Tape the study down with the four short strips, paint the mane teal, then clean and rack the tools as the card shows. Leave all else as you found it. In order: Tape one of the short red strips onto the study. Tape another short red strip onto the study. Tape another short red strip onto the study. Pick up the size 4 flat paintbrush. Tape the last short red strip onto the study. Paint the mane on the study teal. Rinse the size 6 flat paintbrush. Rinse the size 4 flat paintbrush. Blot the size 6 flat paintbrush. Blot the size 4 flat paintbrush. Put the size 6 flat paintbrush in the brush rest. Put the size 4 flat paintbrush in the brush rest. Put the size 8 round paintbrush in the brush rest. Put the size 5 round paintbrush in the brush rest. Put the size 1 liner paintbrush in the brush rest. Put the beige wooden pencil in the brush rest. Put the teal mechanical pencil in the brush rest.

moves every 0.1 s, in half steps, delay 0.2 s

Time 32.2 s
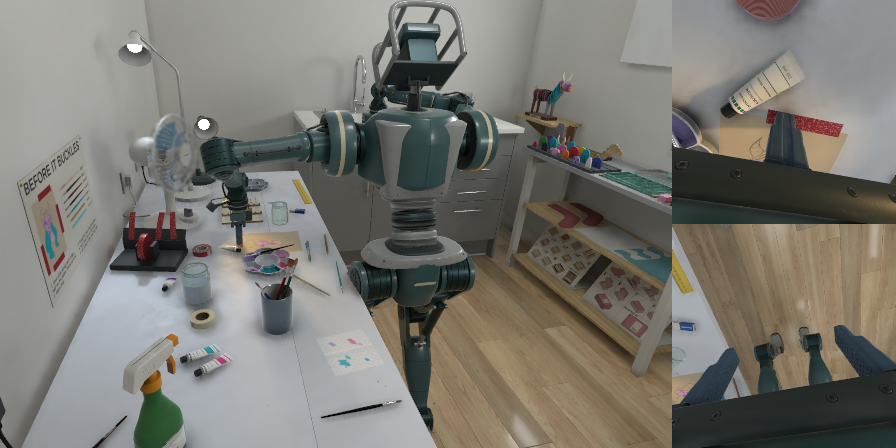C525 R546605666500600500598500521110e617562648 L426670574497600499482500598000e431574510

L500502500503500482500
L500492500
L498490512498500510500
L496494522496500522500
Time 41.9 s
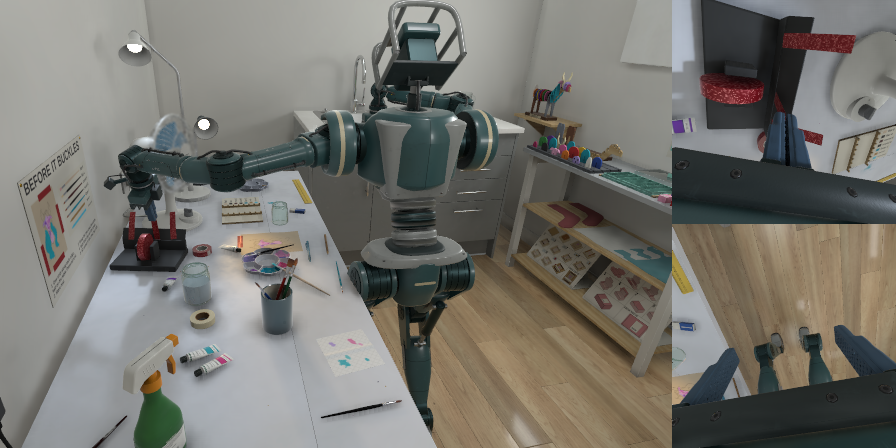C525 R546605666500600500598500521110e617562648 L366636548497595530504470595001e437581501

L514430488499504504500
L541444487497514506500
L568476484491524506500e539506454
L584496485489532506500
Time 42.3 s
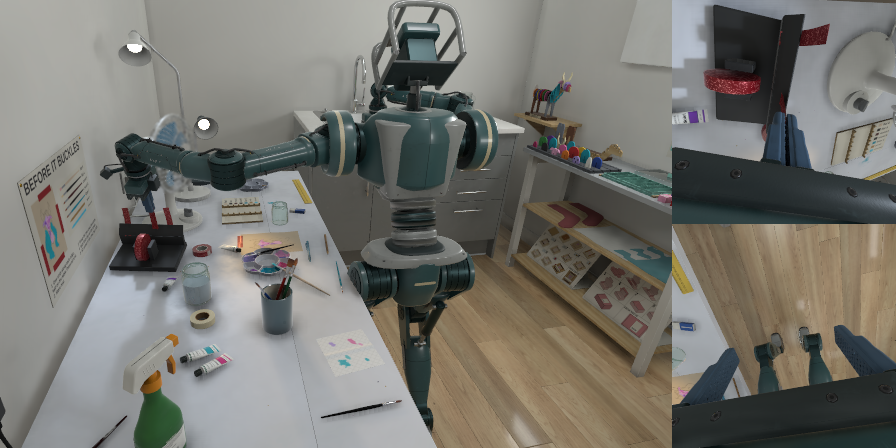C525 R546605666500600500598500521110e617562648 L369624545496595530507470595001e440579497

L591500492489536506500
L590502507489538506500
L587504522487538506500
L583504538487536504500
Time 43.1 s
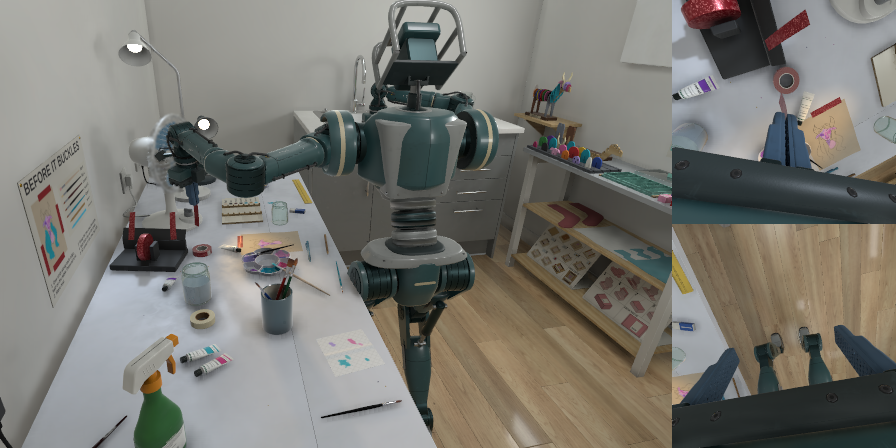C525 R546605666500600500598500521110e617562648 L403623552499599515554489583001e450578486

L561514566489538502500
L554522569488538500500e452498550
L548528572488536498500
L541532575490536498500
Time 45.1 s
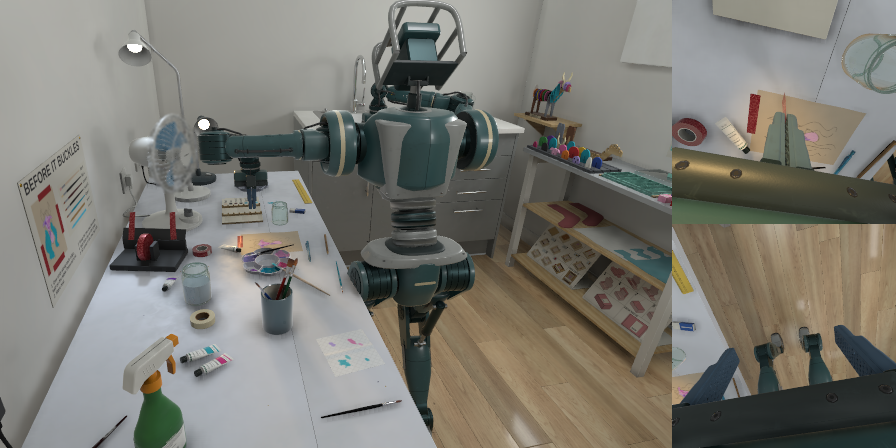C525 R546605666500600500598500521110e617562648 L434648598502600491598500518001e424574531

L520520502
L522520502
L524520502
L524518502
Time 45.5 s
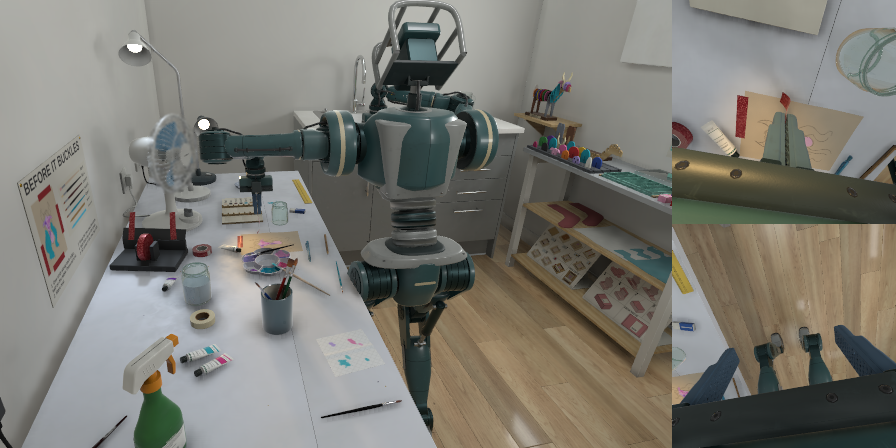C525 R546605666500600500598500521110e617562648 L439653599502600491598500518001e424575534

L516510501
L506502501
hold
hold
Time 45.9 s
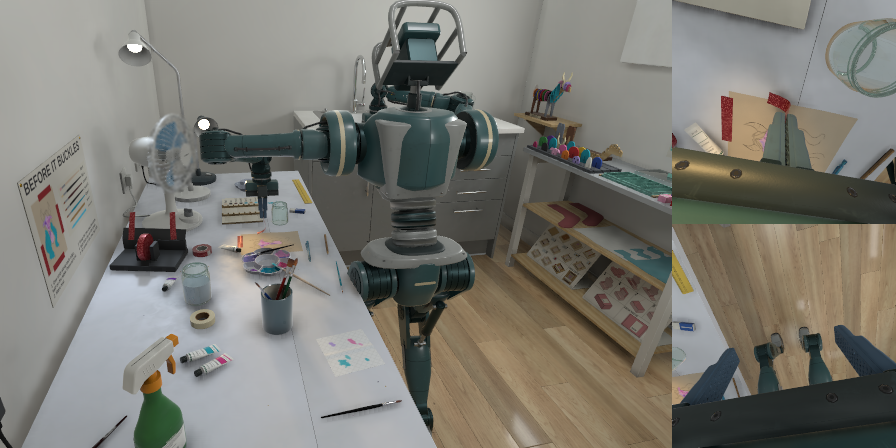C525 R546605666500600500598500521110e617562648 L443656599502600491598500518001e423575535

L510508500502504500500
L520516500504510501500
L525522498504510501500
L521522498504506501500
L518524499504504501500
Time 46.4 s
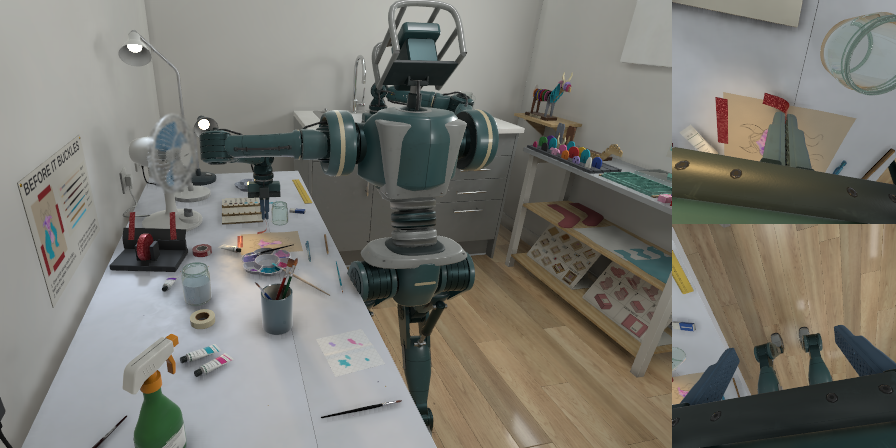C525 R546605666500600500598500521110e617562648 L446658599501600493599500514001e423576536

L518524499504502501500
L518524499
L514522499502500500500
L508514499502500500500
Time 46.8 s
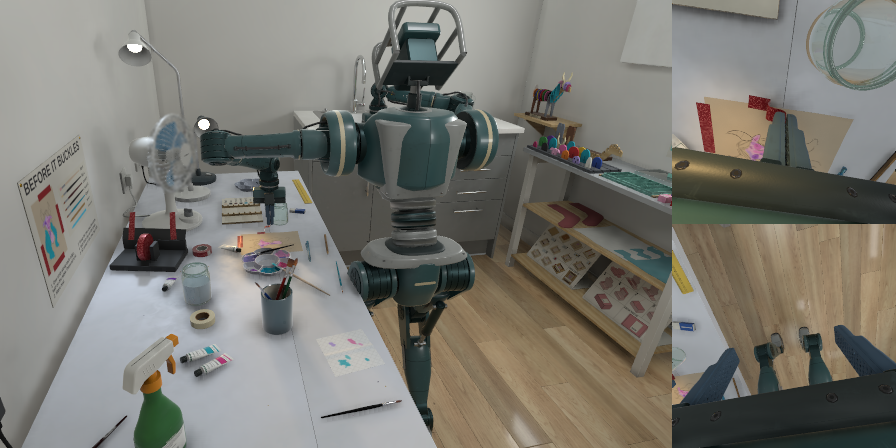C525 R546605666500600500598500521110e617562648 L450663599500600496599500511001e423577538

hold
L500500500
hold
hold
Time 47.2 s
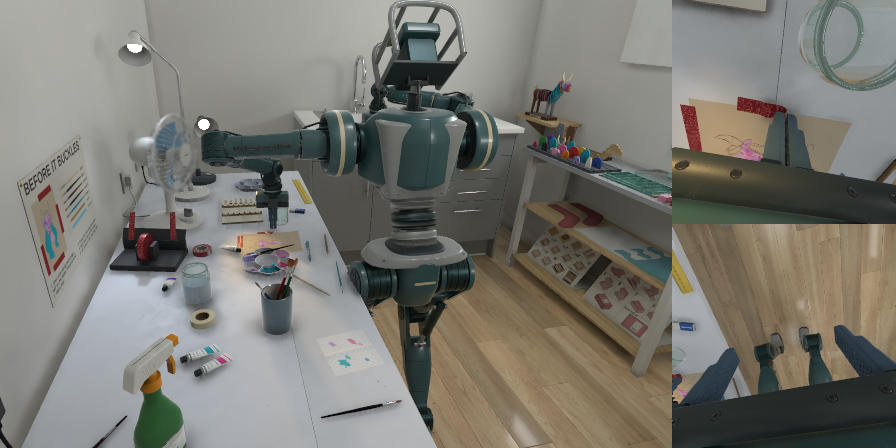C525 R546605666500600500598500521110e617562648 L451665599500600497599500511001e423577539

hold
hold
L498500500
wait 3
L500500500500500500519
hold
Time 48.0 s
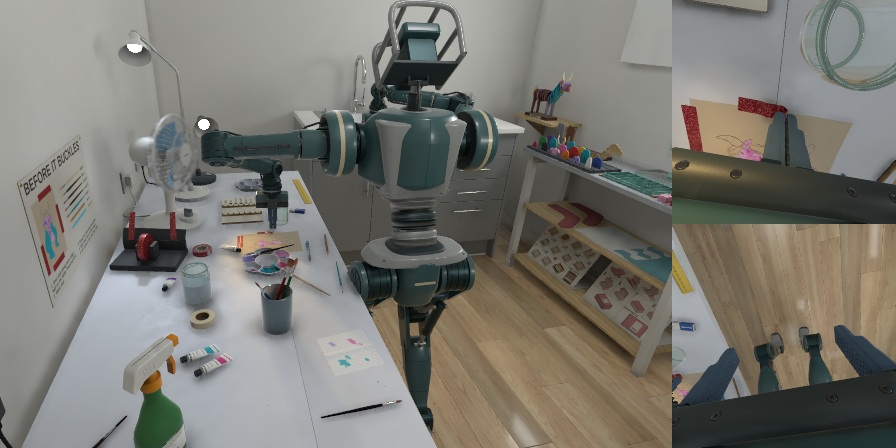C525 R546605666500600500598500521110e617562648 L451665599500600497599500511001e423577539

hold
hold
hold
hold
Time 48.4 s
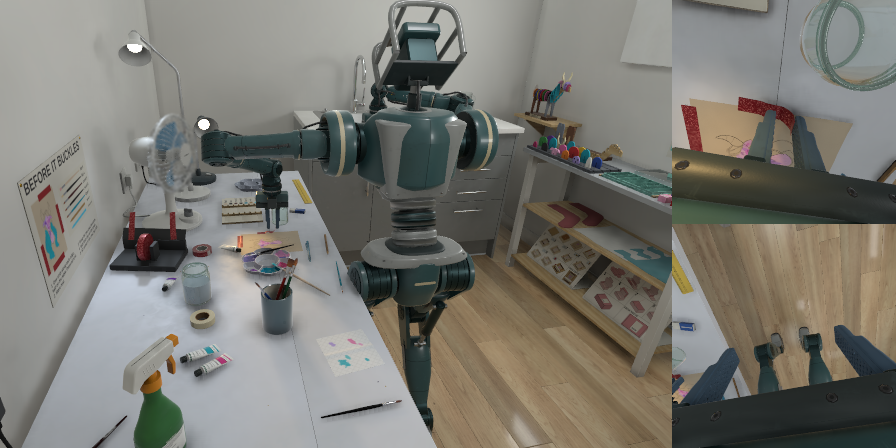C525 R546605666500600500598500521110e617562648 L451665599500600497599500511020e423577539

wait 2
L506504501502500500500
L516510501508500501500
L526510501510500502500
L532506502
L532492504
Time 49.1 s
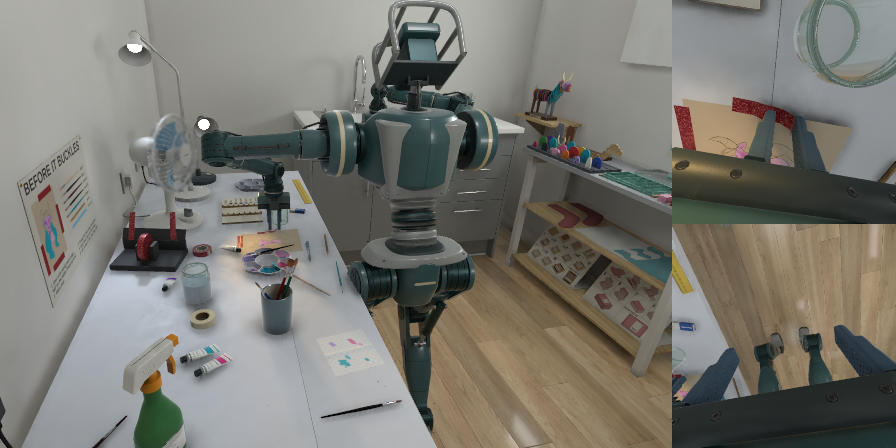C525 R546605666500600500598500521110e617562648 L454667599499600501599500511020e423577539

L526474503
L500462500
L464464495498500500500
L432472492
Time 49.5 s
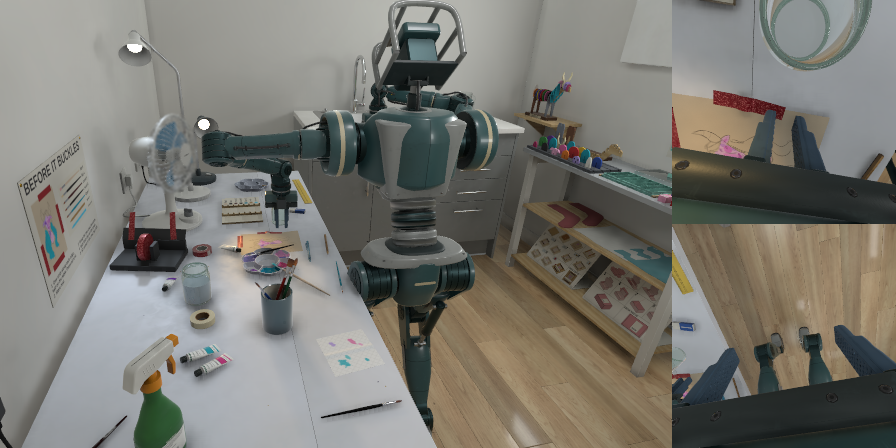C525 R546605666500600500598500521110e617562648 L458662599499600502599500511020e423577539

L410480490498500498500
L425488490
L462494495
L490498500
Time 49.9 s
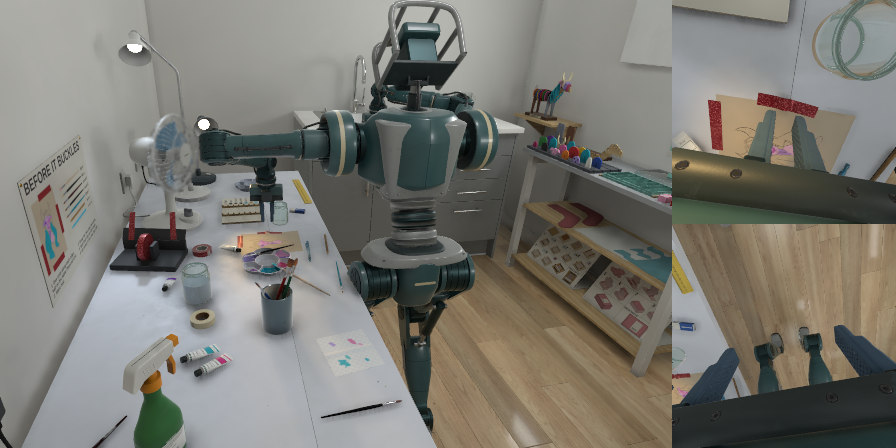C525 R546605666500600500598500521110e617562648 L443658597500600500599500512020e424574530

hold
hold
L494520501500496500480
L487538502502492500500
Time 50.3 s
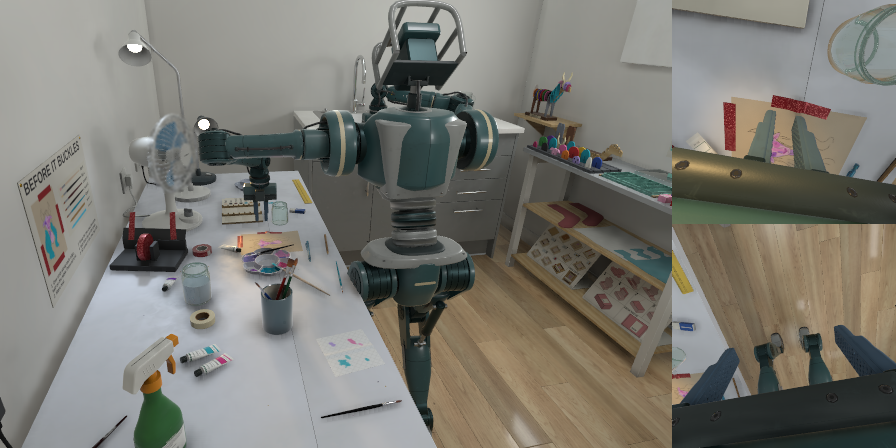C525 R546605666500600500598500521110e617562648 L441657597500600500599500511020e424574529

L483544503502490500500
L486540501502490500500
L492532501
L498526500
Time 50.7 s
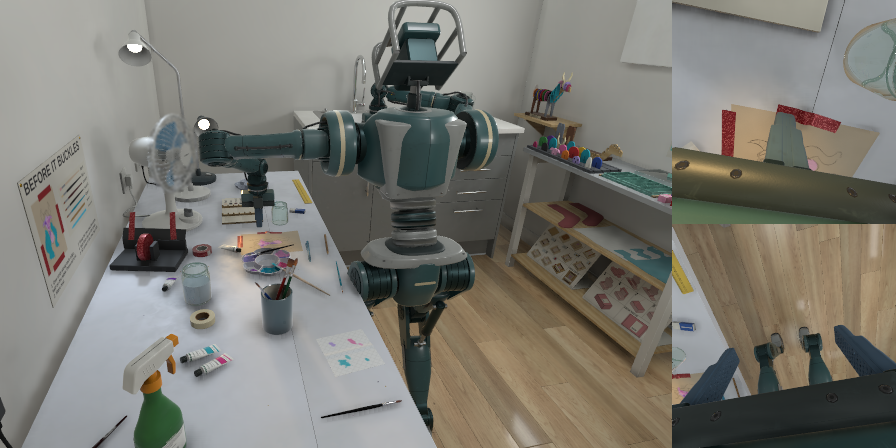C525 R546605666500600500598500521110e617562648 L438665598500600501598500518000e424575532

L500522500
L500518502
L500512500
hold
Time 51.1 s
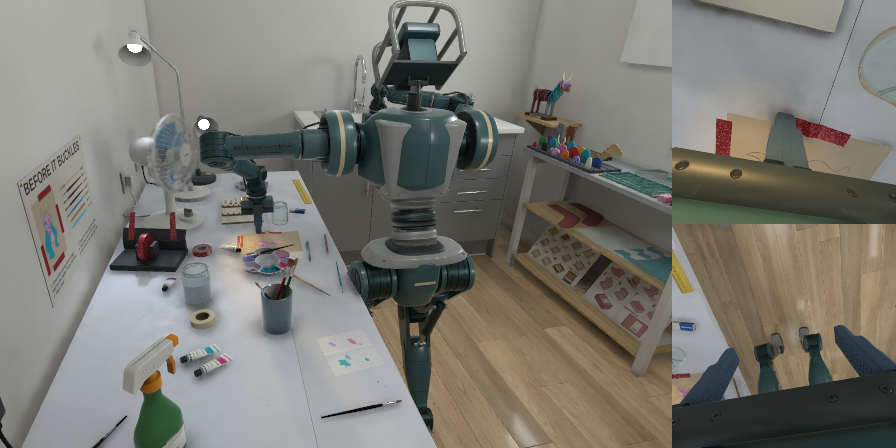C525 R546605666500600500598500521110e617562648 L438670598500600501598500518000e424576534

hold
L498512500502500500500
L498516500
L498516500492498499500
L500514500480498496500
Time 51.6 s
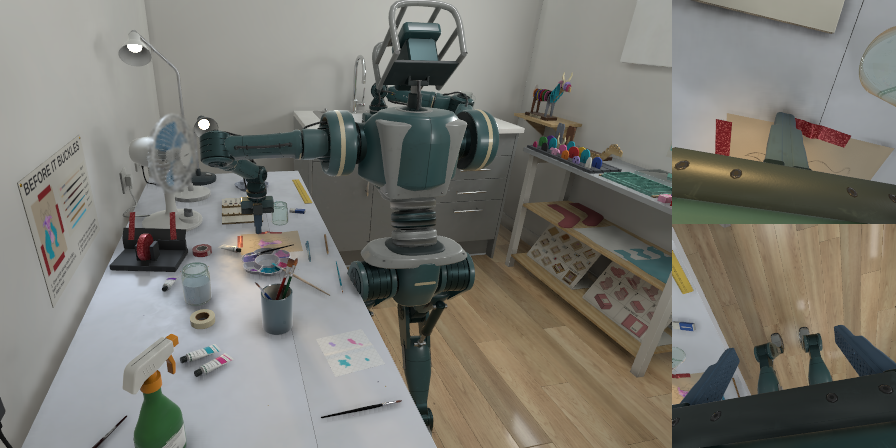C525 R546605666500600501598500521110e617562648 L438670598500600502598500518000e424576534

L500504500482500497500
L502494500494502499500
L512492502512500502500
L520496502522500504500
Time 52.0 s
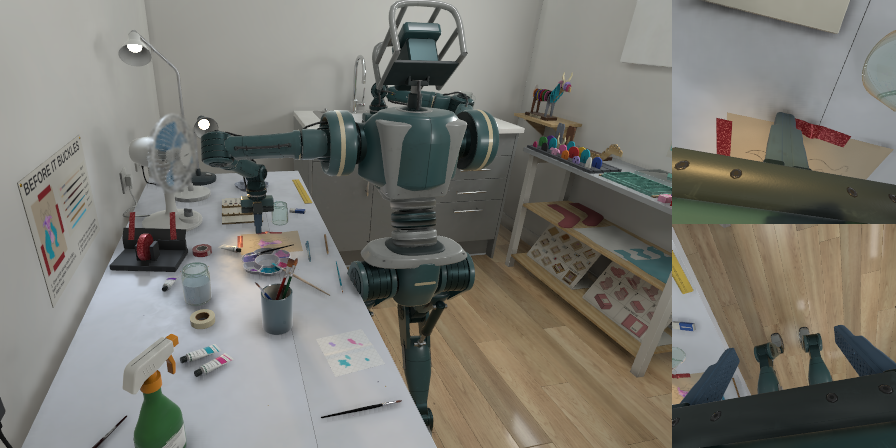C525 R546605666500600500598500521110e617562648 L438670598501600492598500519000e423577538

L518510501518500503500
L506520501506500501500
L502516500488500498500
L502514500478500496500
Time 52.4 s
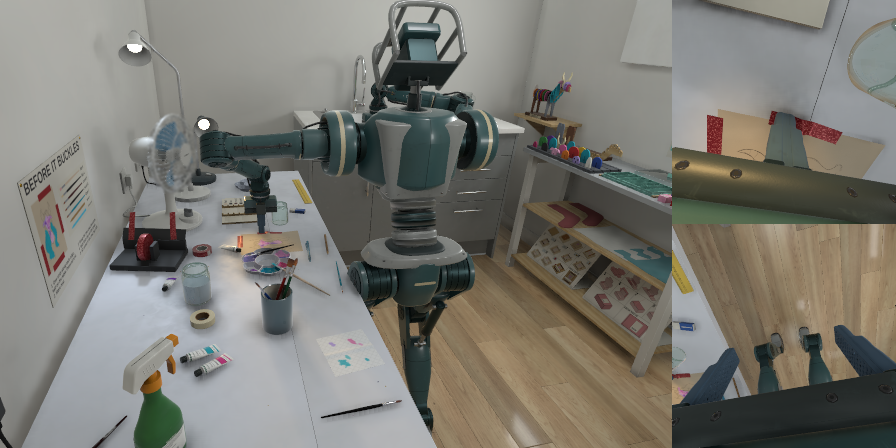C525 R546605666500600500598500521110e617562648 L441670598499600503598500519000e423576534

L502504500483500495500
L504494501494500497500
L514492503510500502500
L520496502522500504500
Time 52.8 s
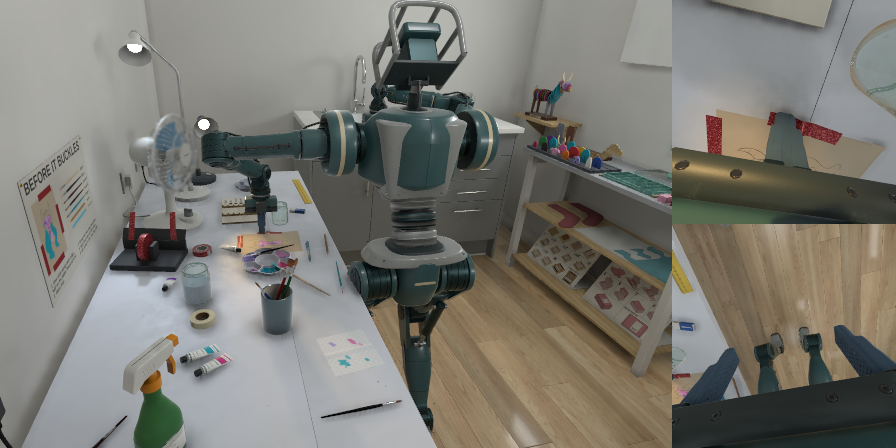C525 R546605666500600500598500521110e617562648 L441670598501600493598500519000e423578539

L516510501518500503500
L506520501506500501500
L502518500488500498500
L502514500479500494500
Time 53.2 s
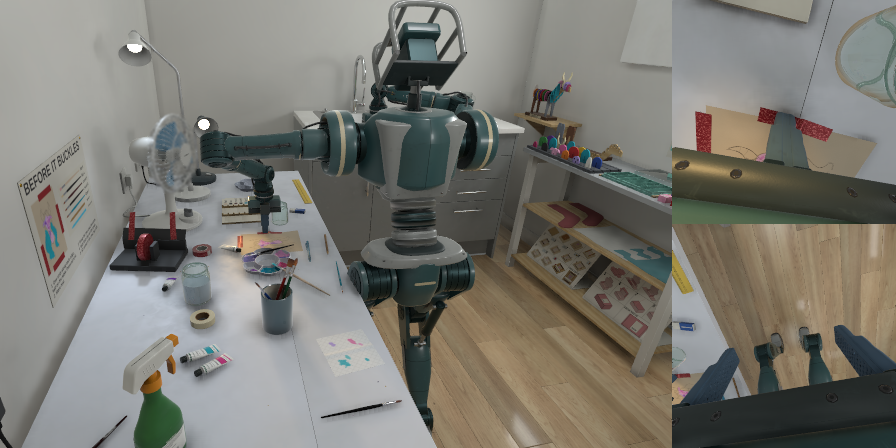C525 R546605666500600500598500521110e617562648 L444670598499600503598501519000e423577535

L502504500483500495500
L504494501
L514492501510500502500
L522496502522500504500
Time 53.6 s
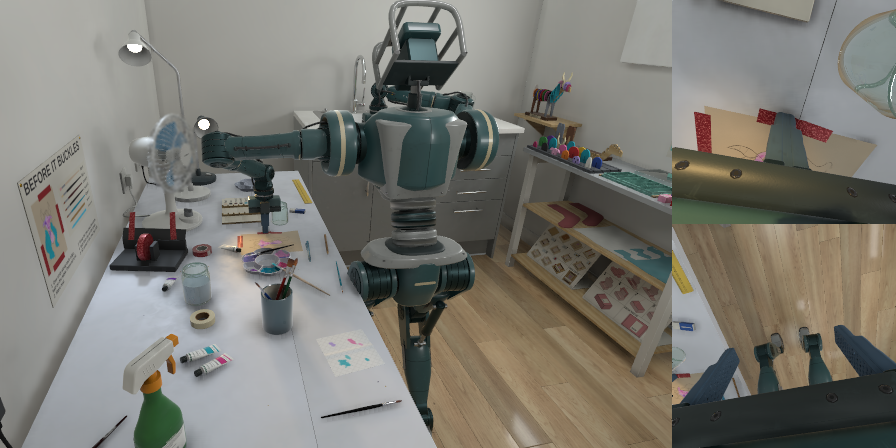C525 R546605666500600500598500521110e617562648 L444670598501600493598501519000e423578540

L516510501518500503500
L506522501506500501500
L504522501489500496500
L502514500477502494500
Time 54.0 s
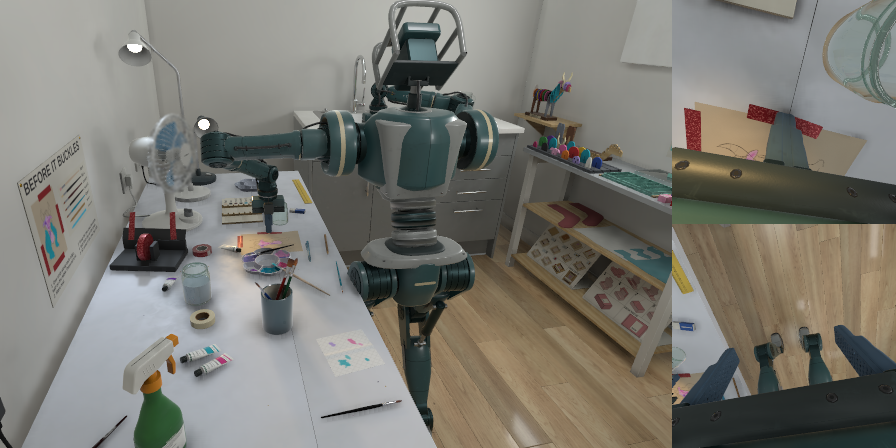C525 R546605666500600501598500521110e617562648 L447669599499600503598501519000e423577536

L504504501483502495500
L504494501
L514492501510500502500
L522496502522500504500
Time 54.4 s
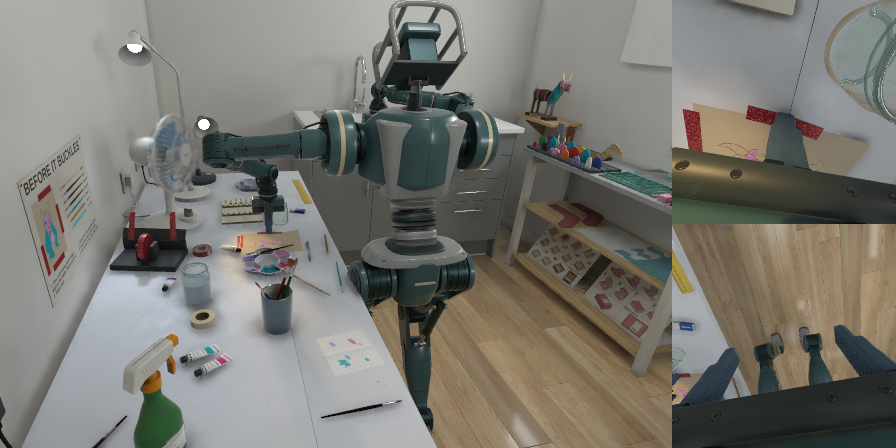C525 R546605666500600500598500521110e617562648 L448670599501600493598500519000e423579541

L518510501518500503500
L506520501506500501500
L500518500488500498500
L500514500479500494500
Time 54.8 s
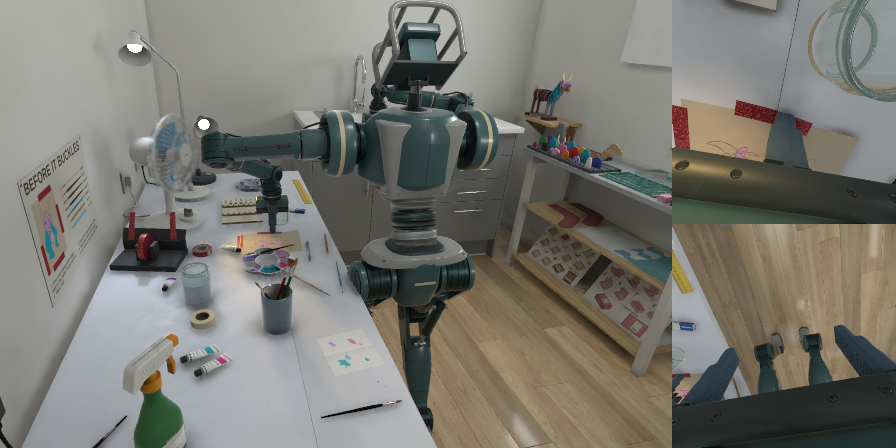C525 R546605666500600500598500521110e617562648 L451670599499600503598501519000e423578538

L500504500483500495500
L502494500
L512492500510500502500
L520496502521500506500
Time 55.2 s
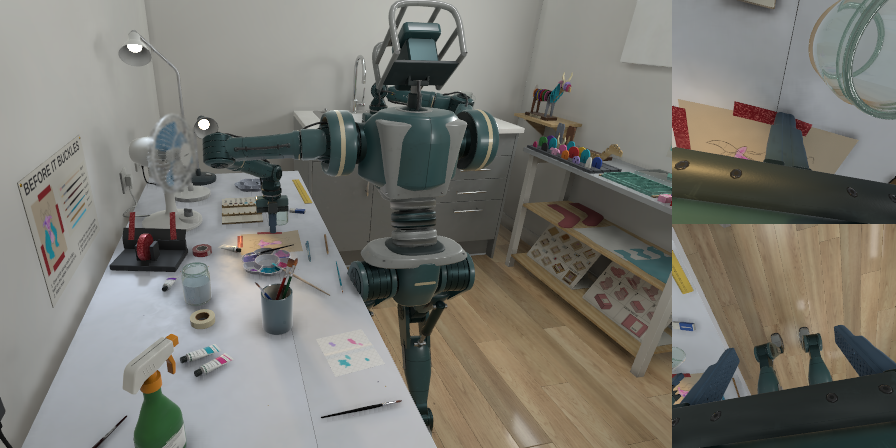C525 R546605666500600500598500521110e617562648 L451670599501600493598500519000e423580542

L516510501518500503500
L506522501506500501500
L500518502488500498500
L500514502476500496500e498510542
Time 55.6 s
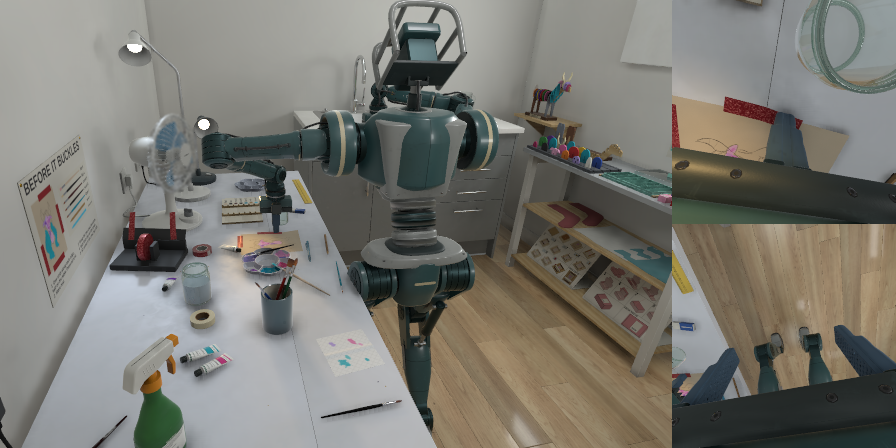C525 R546605666500600500598500521110e617562648 L454670599499600503598500519000e423579539

L500504500483500495500e499502528
L502494500
L512492502512500502500
L522496504521500506500
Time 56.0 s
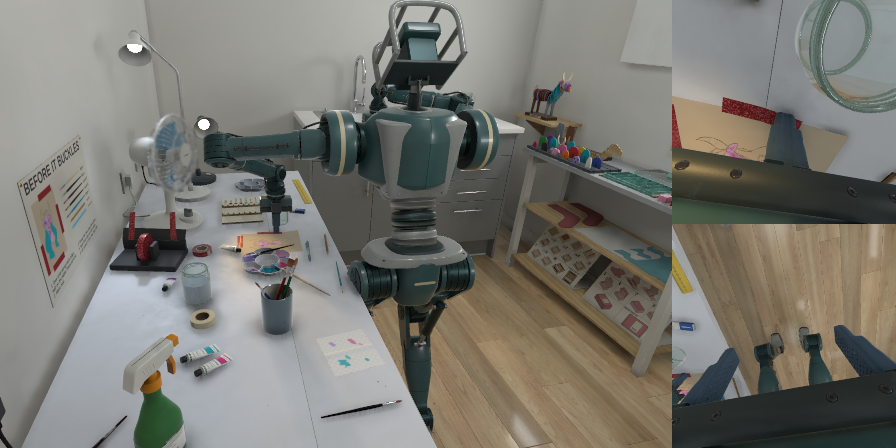C525 R546605666500600500598500521110e617562648 L454670599501600493598500519000e423579544

L518510501518500503500
L506522501506500501500
L500518500488500498500
L500516500477500494500
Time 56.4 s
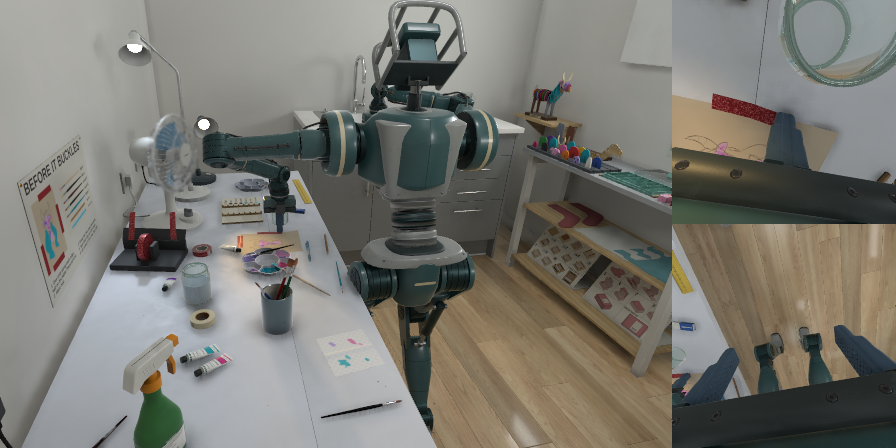C525 R546605666500600500598500521110e617562648 L457670600499600503598501519000e423579542

L500516500483500495500
hold
L500516498498500500500
hold
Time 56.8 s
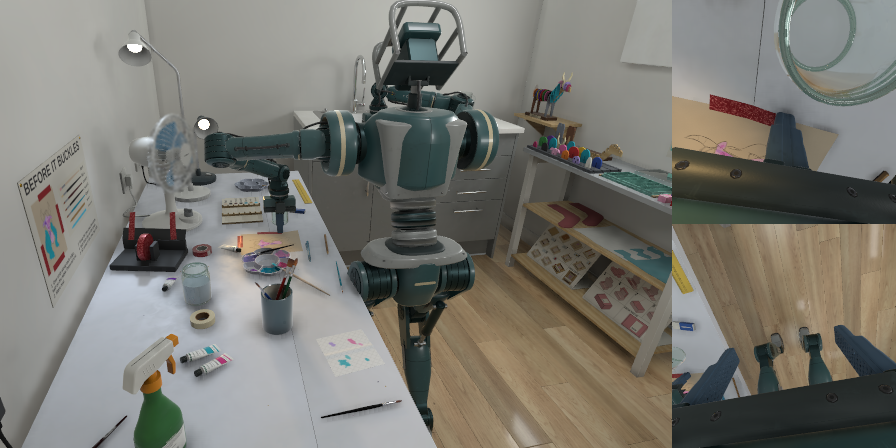C525 R546605666500600501598500521110e617562648 L457670600501600493598501519000e423580546

hold
L500500498500500498539
L500480498502500498500
L496452497508500501500
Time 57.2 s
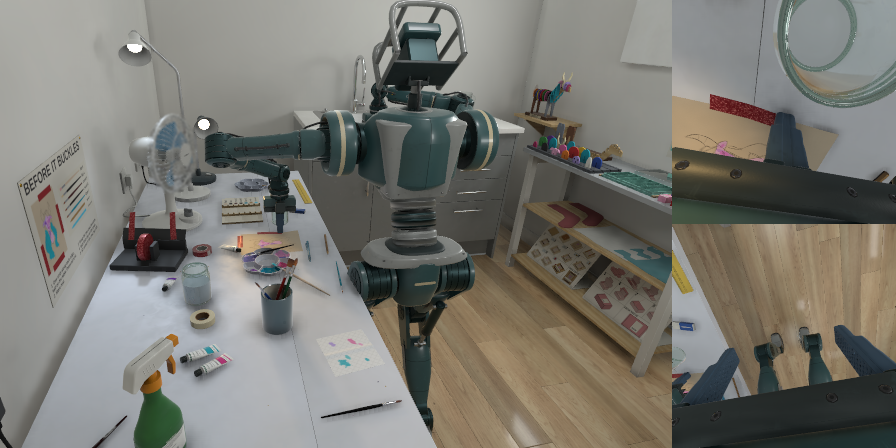C525 R546605666500600500598500521110e617562648 L457670600500600493598501519000e423580546

L491430492514496503500
L474428473513486505500
L456434453509476504500
L444440439508470503500
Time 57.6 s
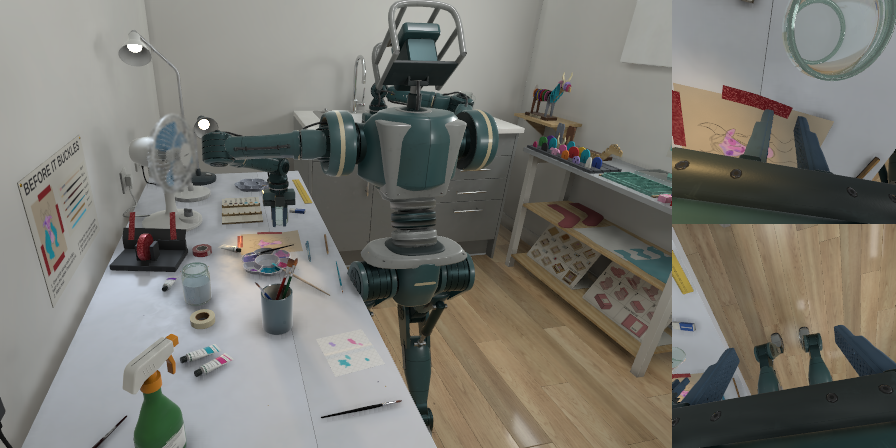C525 R546605666500600500598500521110e617562648 L457661599500600498598500520030e423577539

L441442434508468503500
L441442432509468504500e554480384
L441442432508466503500e561488389
L437448435508466503500
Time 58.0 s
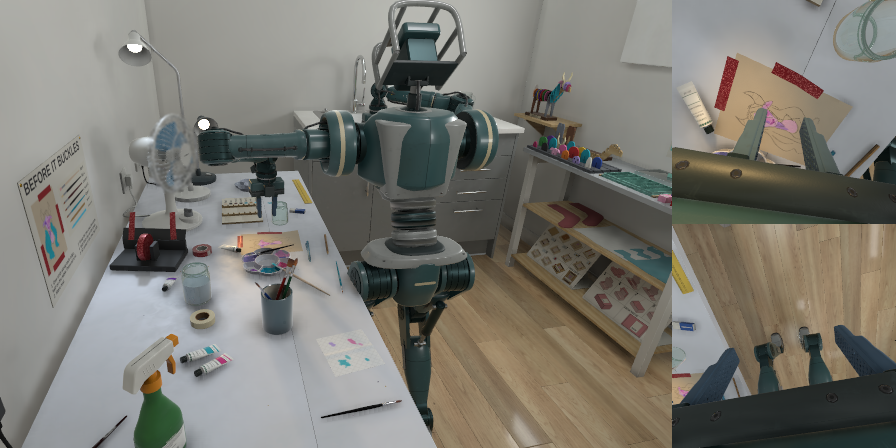C525 R546605666500600500598500521110e617562648 L444646586496600506591501542039e432569509

L432454441508466503500
L425462445509468504500
L418470448509468504500e548502452
L409482455510466502500e532510469
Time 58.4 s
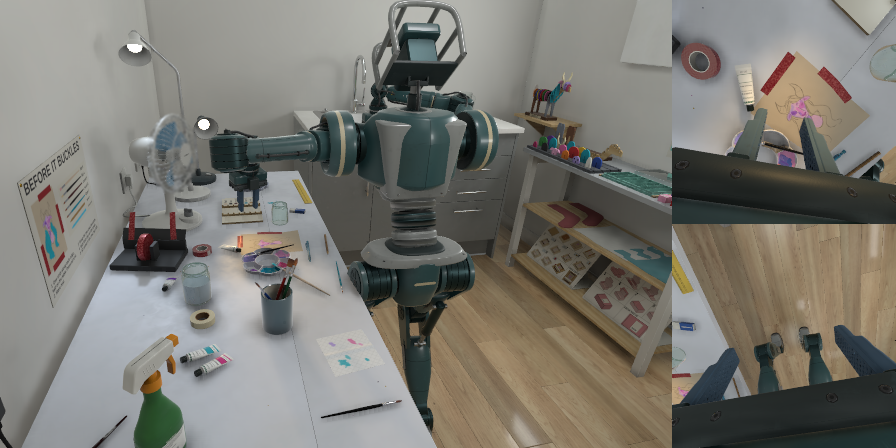C525 R546605666500600500598500521110e617562648 L430635572491599510577500563039e445567491

L404492460510466500500e520506481
L399496463510468502500e510508490
L399498465512468502500
L396498467512466502500
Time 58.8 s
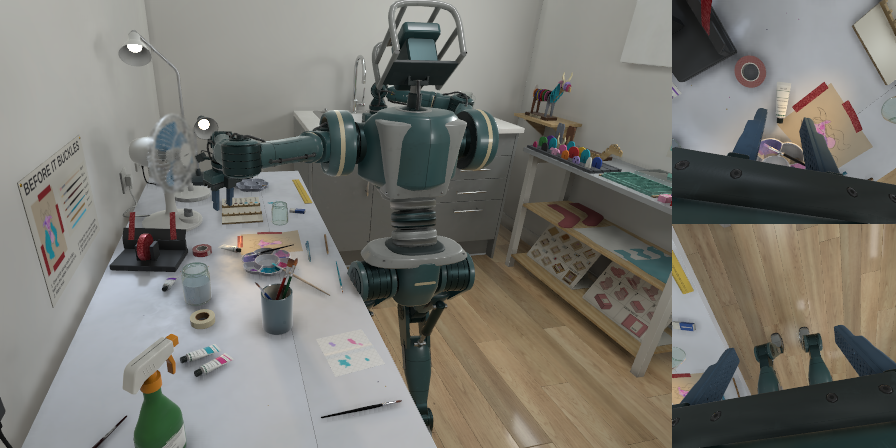C525 R546605666500600500598500521110e617562648 L411631562487598515560495580039e450569486

L396500469512466502500
L396500477512468500500e478518518
L395500487512468500500
L394500499512468500500
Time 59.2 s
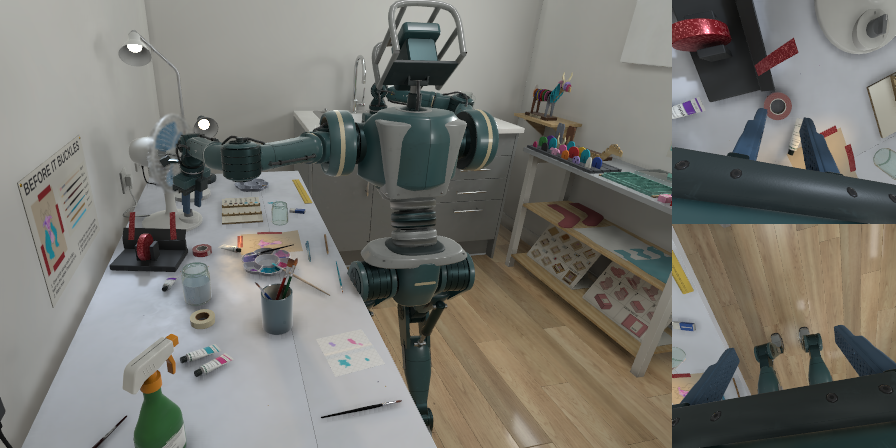C525 R546605666500600500598500521110e617562648 L389631555482596520539489591039e448571488

L393500507512468500500
L393498517514468499500
L392498523514468499500
L391500529514468499500
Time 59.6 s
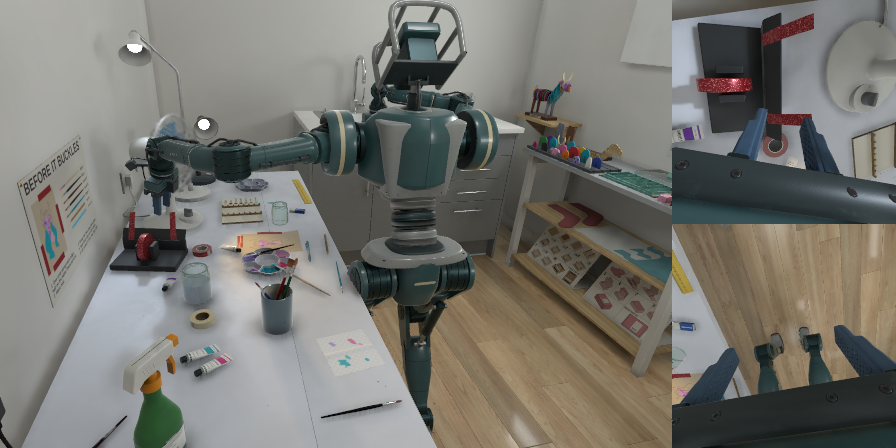C525 R546605666500600500598500521110e617562648 L366631554478594524517479596039e438573499

L397500528512470500500
L435500521508480501500
L476498510
hold
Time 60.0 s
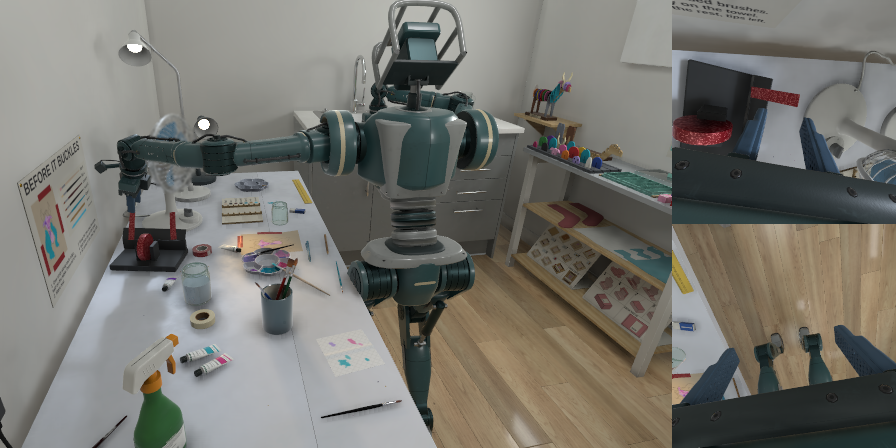C525 R546605666500600500598500521110e617562648 L345631559473592528495470595039e429574515

hold
hold
hold
L507524505500500498500
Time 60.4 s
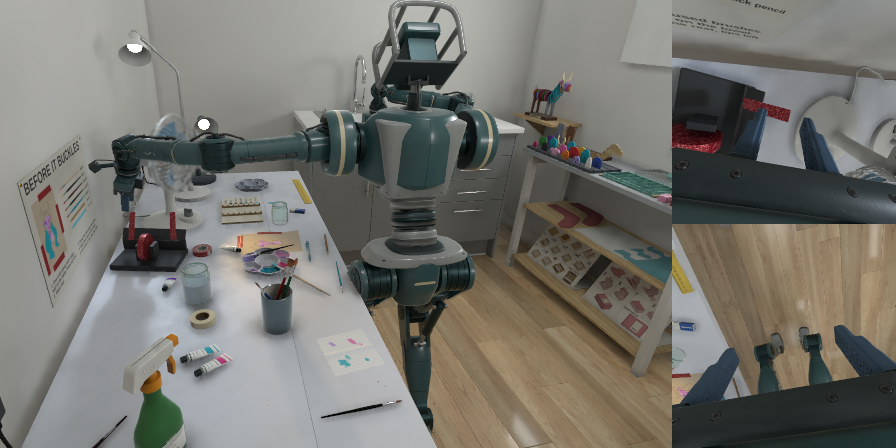C525 R546605666500600500598500521110e617562648 L344630559472592528494469595039e429574516

L510544510501500496500
L506548513
L500538512
L496532511
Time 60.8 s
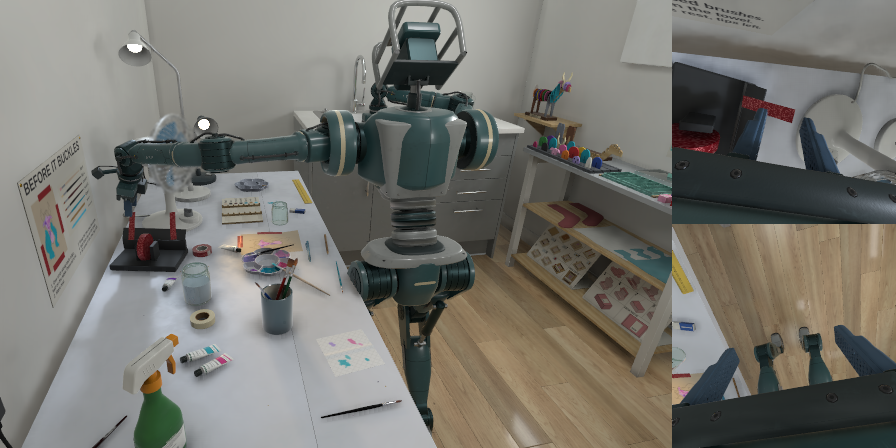C525 R546605666500600500598500521110e617562648 L345637561474592528494469595039e428575517

L492528509
L495516507
L498506502
L500500500
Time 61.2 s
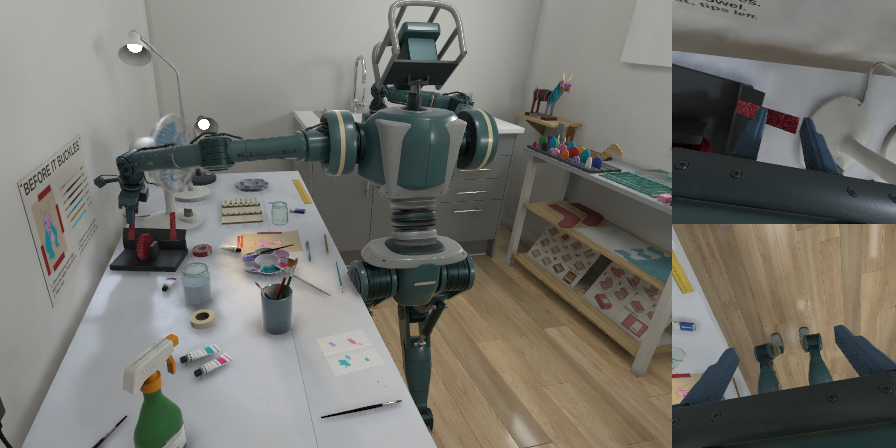C525 R546605666500600500598500521110e617562648 L344643563474592528494469595039e427575521

hold
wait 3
L502500500
hold
hold
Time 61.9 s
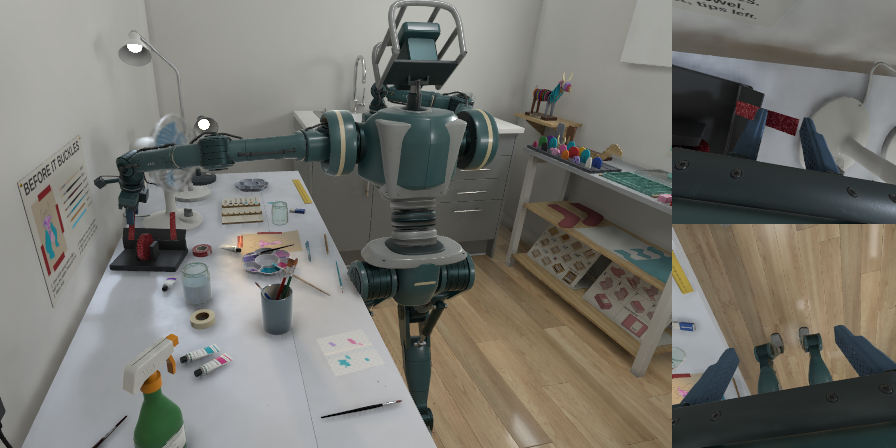C525 R546605666500600500598500521110e617562648 L344643563474592528494469595039e427575521

hold
L500502500500500500461
hold
hold
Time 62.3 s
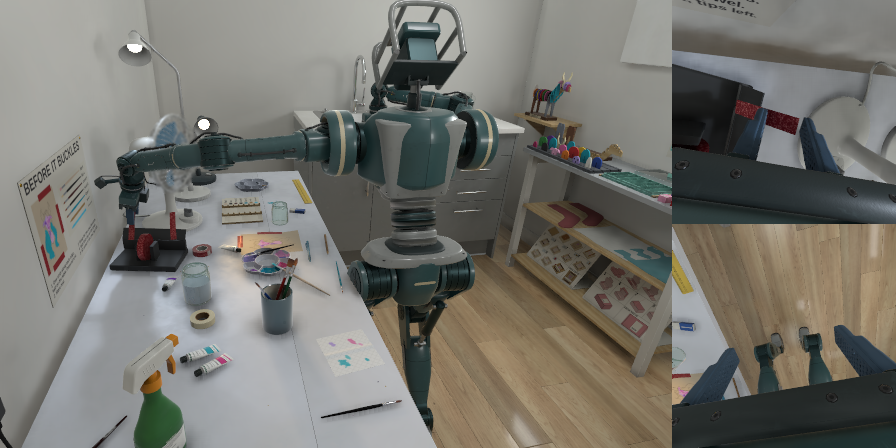C525 R546605666500600500598500521110e617562648 L344643563473592528494469595033e427575520

hold
hold
hold
hold
